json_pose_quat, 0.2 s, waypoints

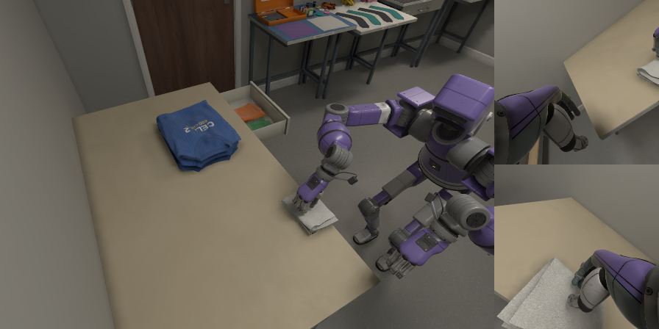R 681 -66 846, -5 0 -100, 100 3 -5, 19, tips 15 30 124, 21 63 125, 4 65 125, -12 65 122. L 614 245 933, 0 0 -100, -100 0 0, 41, tips 15 -19 124, 21 -74 125, 4 -75 125, -13 -75 122. Base. Camera 1172 338 1697, -34 -59 -73, -88 48 2
{"right": {"position": [0.681, -0.066, 0.846], "rotation": [0.020, -0.696, -0.718, 0.018], "gripper": 0.019, "thumb": [0.015, 0.030, 0.124], "index": [0.021, 0.063, 0.125], "middle": [0.004, 0.065, 0.125], "ring": [-0.012, 0.065, 0.122]}, "left": {"position": [0.614, 0.245, 0.933], "rotation": [0.003, -0.706, 0.708, 0.000], "gripper": 0.041, "thumb": [0.015, -0.019, 0.124], "index": [0.021, -0.074, 0.125], "middle": [0.004, -0.075, 0.125], "ring": [-0.013, -0.075, 0.122]}, "base": [0.000, 0.000, 0.000]}

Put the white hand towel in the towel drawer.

{"right": {"position": [0.681, -0.067, 0.836], "rotation": [0.019, -0.707, -0.707, 0.018], "gripper": 0.012, "thumb": [0.015, 0.037, 0.122], "index": [0.021, 0.060, 0.124], "middle": [0.004, 0.063, 0.124], "ring": [-0.012, 0.066, 0.122]}, "left": {"position": [0.614, 0.246, 0.933], "thumb": [0.015, -0.018, 0.124]}}
